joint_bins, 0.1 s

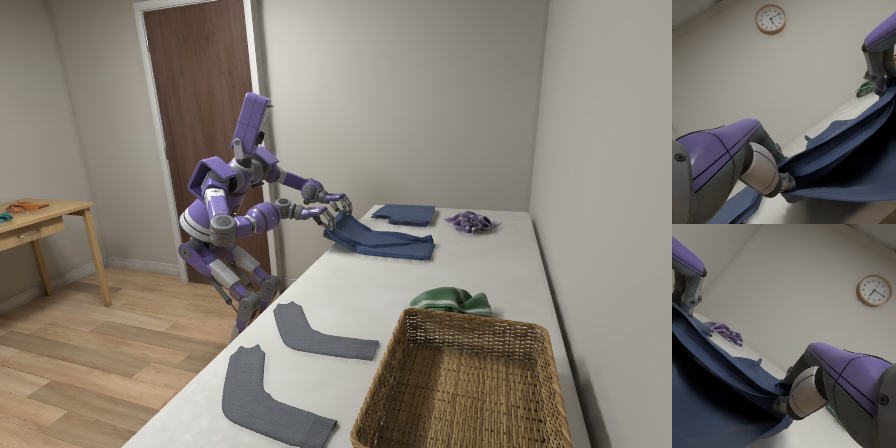R joints 88 51 -69 128 -5 -65 76, 586 -110 870, 63 9 -77, 76 12 64, 0, tips 16 36 125, 21 51 126, 6 50 126, -13 47 122. L joints 85 47 -66 127 -6 -68 73, 586 95 870, 63 -9 -77, -76 11 -64, 0, tips 15 -35 125, 21 -50 126, 5 -50 126, -13 -47 122. Torso joints 290. Base. Camera 1187 -1627 1393, -34 89 -30, 94 34 -5

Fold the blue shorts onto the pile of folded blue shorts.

140 125 131 122 152 123 117 0 128 128 128 128 128 128 128 128 128 128 128 128 139 124 132 122 150 122 119 0 128 128 128 128 128 128 128 128 128 128 128 128 128 128 128 128
